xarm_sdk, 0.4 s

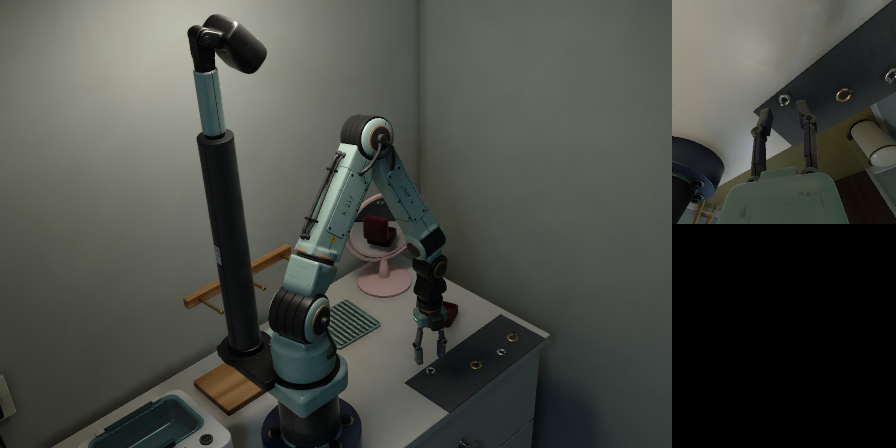R 275 -20 50, 0 0 -100, 91 -42 0, 32. Camera -626 -826 1098, 55 64 -53, 73 -68 -6
arm.set_servo_cartesian([274.9, -20.2, 49.9, 179.8, -0.3, 65.1])
arm.set_gripper_position(293)

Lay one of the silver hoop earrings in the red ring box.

arm.set_servo_cartesian([275.2, -21.3, 30.9, 179.8, -0.2, 65.0])
